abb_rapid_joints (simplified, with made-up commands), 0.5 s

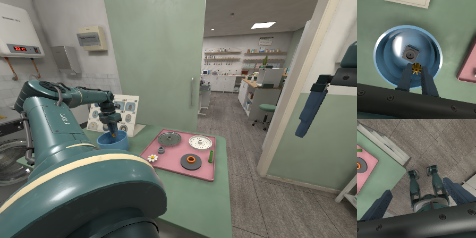R joints 143 6 -101 79 -38 97 -110, 351 33 377, 0 0 -100, 0 -100 0, 110. L joints 37 116 -71 60 124 -76 -21, 130 769 118, -1 0 -100, 57 -82 0, 20. Torso joints 371. Base. Head 54 24. Camera 83 75 473, 53 74 -41, 81 -59 0
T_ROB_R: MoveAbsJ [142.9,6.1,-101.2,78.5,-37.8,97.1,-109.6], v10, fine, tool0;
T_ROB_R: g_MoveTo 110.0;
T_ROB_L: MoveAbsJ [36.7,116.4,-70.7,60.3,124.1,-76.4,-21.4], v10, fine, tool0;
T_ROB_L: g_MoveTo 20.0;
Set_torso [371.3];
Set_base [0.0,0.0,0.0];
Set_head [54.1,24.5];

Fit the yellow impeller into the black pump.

T_ROB_L: MoveAbsJ [38.0,112.6,-73.8,53.6,124.7,-76.1,-24.5], v60, fine, tool0;
T_ROB_L: g_MoveTo 10.4;
Set_base [-0.1,-0.1,0.0];
